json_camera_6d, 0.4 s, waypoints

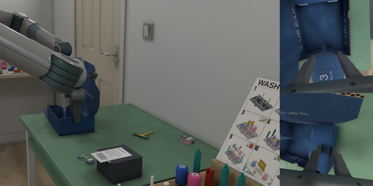R -276 103 1472, -8 80 59, 39 57 -72, 33. L -377 45 1662, -5 97 25, -88 7 -47, 67. Base. Camera 1298, 4 -97 -24
{"right": {"position": [-0.276, 0.103, 1.472], "rotation": [0.917, -0.173, 0.359, 0.390, 0.573, -0.721], "gripper": 0.033}, "left": {"position": [-0.377, 0.045, 1.662], "rotation": [0.471, 0.244, -0.848, -0.880, 0.071, -0.469], "gripper": 0.067}, "base": [0.000, 0.000, 0.000]}

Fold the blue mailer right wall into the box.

{"right": {"position": [-0.267, 0.116, 1.486], "rotation": [0.864, -0.443, 0.239, 0.426, 0.390, -0.816], "gripper": 0.032}, "left": {"position": [-0.378, 0.051, 1.663], "rotation": [0.472, 0.244, -0.847, -0.880, 0.069, -0.470], "gripper": 0.067}, "base": [0.000, 0.000, 0.000]}
